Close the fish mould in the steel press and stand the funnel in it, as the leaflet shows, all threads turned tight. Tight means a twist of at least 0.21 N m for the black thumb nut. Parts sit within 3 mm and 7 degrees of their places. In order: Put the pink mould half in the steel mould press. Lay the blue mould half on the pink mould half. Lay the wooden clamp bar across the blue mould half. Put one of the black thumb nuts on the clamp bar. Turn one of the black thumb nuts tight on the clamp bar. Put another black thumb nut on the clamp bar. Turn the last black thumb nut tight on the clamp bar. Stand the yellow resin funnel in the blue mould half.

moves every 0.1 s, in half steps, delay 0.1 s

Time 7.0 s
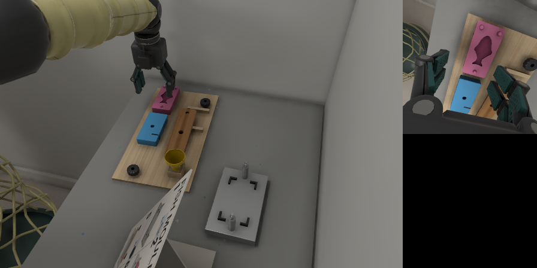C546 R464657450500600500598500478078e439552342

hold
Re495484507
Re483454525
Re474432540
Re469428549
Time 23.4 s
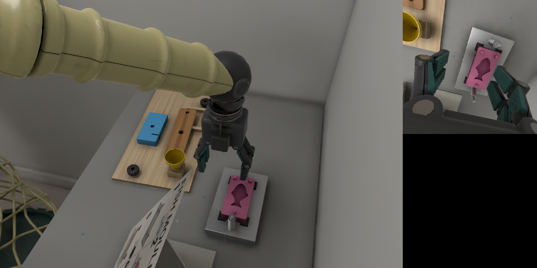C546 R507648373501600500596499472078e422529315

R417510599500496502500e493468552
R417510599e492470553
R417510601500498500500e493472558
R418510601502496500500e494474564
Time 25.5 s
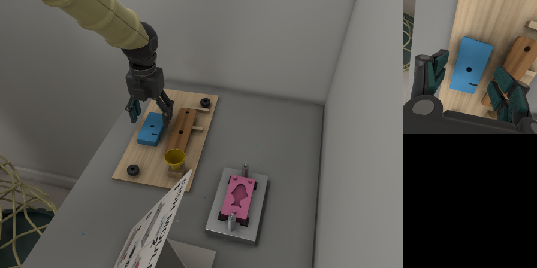C546 R463664426500600500597501476078e420518355

R498534500
R498522500
hold
R500502500
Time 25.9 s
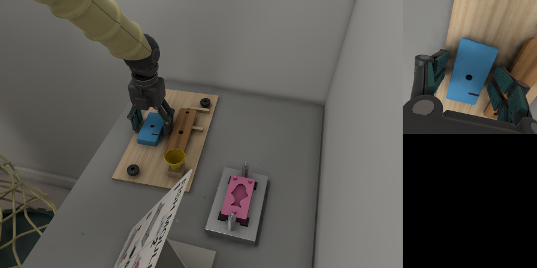C546 R463670426499600500597501476078e423522358

hold
hold
R500500500500500500464
hold
hold
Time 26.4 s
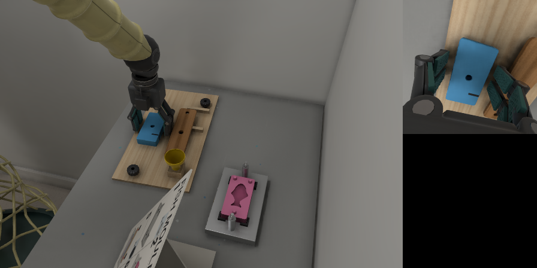C546 R463670426500600500597500476074e423522358

hold
hold
R500500502
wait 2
R500486500
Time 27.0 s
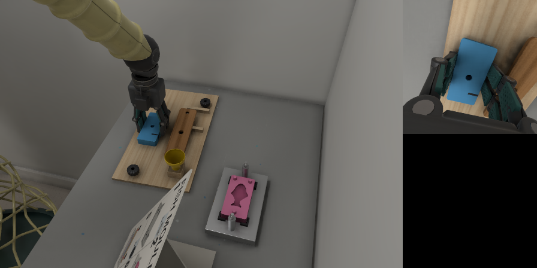C546 R463670426500600500597500476052e423522358

R500470500
R500450498500502500500
R503438494500508500500e475466483
R513444484500522500500
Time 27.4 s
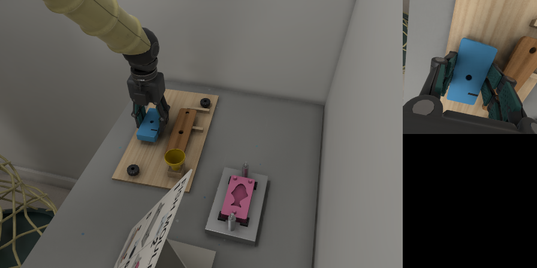C546 R463664426500600500597500475052e421519355

R523456476500538500500
R531468465500552500500
R534476457500560500500
R537480456500562500500e493492480
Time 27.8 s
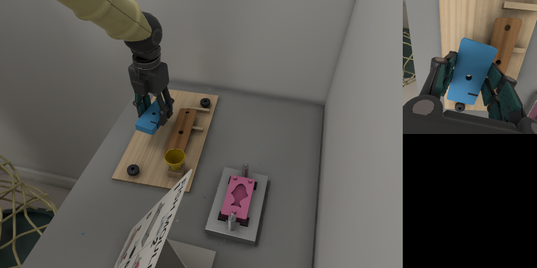C546 R468654421500600501587500451052e416512352

R539484454498564500500e498498477
R539488454498566500500e501506470
R537490454500566500500e501504472
R539490454500564500500e503506470
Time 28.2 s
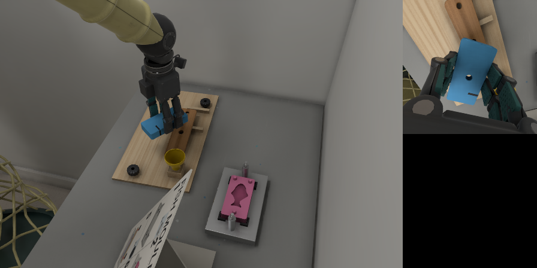C546 R476651411500600500554500416052e415512347

R539492456500564500500e507512463
R537496454500566500500e506512467
R537494454500566500500e505510470
R537494456500564500500e505510474
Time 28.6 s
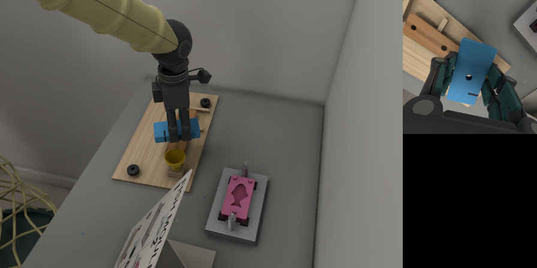C546 R484650401500600500507500400052e416514339

R539494456498564500500e505512474
R539496454498566500500e504512476
R539496454500566500500e505512474
R537494454500564500500e504512476
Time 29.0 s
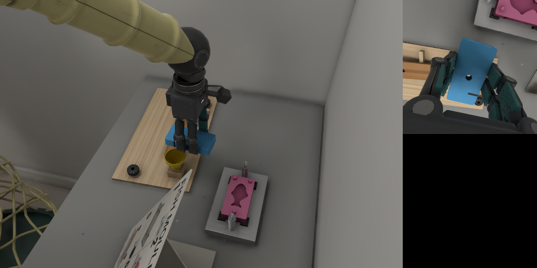C546 R493649391500600500458500409052e418517334

R537492456500564498500e505514474
R537494456500566498500e506514477
R537496454500566500500e506516477
R539496454500564500500e508516479
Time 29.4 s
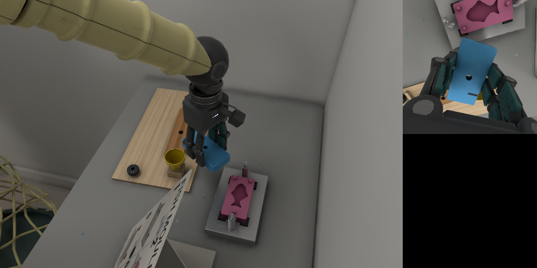C546 R501648381500600500420500440052e419520328

R537496456500564500500e506512489
R536496458498564500500e507516483
R534496459498560500500e507518483
R531500463500552500500e508520477
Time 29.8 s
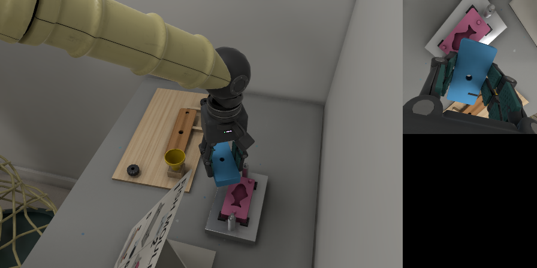C546 R509647371500600500401500485052e421523324

R526504470500544500500e508520481
R521508475500536498500
R514510480500528500500
R510510490500518500500
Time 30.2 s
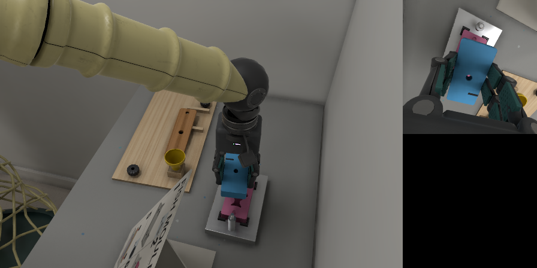C546 R515648364500600500402500520052e422527320

R505512495498510500500
R501510496
R500502500
hold
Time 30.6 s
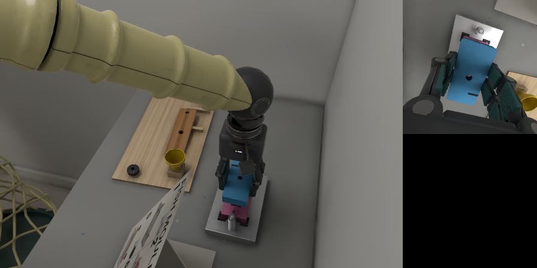C546 R517651362500600500404500529052e424529322

hold
hold
hold
R500510502
R500522502
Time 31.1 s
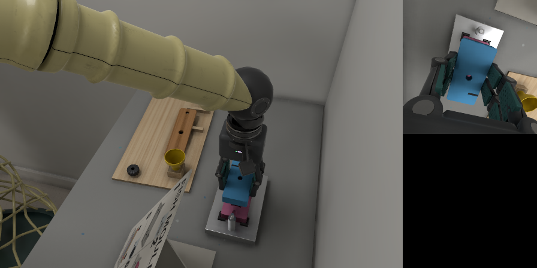C546 R517651362500600500404500529052e424529322

R500536502
R498542502
R498536502
R500524502
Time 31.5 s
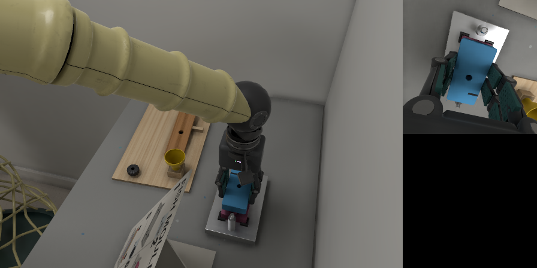C546 R517659362499600499404500529052e426532322

R500514500
R500512500
hold
hold
